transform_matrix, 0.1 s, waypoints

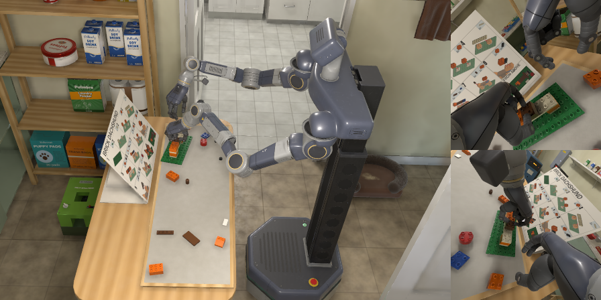R 615 -238 968, 0 1 -100, 58 82 0, 42, tips 15 18 124, 24 75 126, 7 75 126, -10 40 66, -21 39 59. L 616 -101 921, 1 -1 -100, -97 23 -1, 8, tips 18 -31 106, 18 -63 107, 6 -45 62, -10 -43 56, -22 -42 51. Base. Camera 440 1408 2253, -2 -74 -67, -100 -1 4
right matrix: -0.817 0.577 -0.002 0.615 0.577 0.817 0.007 -0.238 0.006 0.004 -1.000 0.968; gripper: 0.042; thumb: 0.015 0.018 0.124; index: 0.024 0.075 0.126; middle: 0.007 0.075 0.126; ring: -0.010 0.040 0.066; little: -0.021 0.039 0.059
left matrix: -0.226 -0.974 0.005 0.616 -0.974 0.226 -0.006 -0.101 0.005 -0.007 -1.000 0.921; gripper: 0.008; thumb: 0.018 -0.031 0.106; index: 0.018 -0.063 0.107; middle: 0.006 -0.045 0.062; ring: -0.010 -0.043 0.056; little: -0.022 -0.042 0.051
base: 0.000 0.000 0.000

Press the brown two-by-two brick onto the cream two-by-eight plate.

right matrix: -0.812 0.584 -0.004 0.616 0.584 0.812 0.001 -0.239 0.004 -0.001 -1.000 0.968; ring: -0.010 0.040 0.065; little: -0.021 0.039 0.058
left matrix: -0.226 -0.974 0.001 0.617 -0.974 0.226 -0.001 -0.098 0.000 -0.001 -1.000 0.928; gripper: 0.013; thumb: 0.018 -0.027 0.106; index: 0.018 -0.066 0.107; middle: 0.006 -0.045 0.063
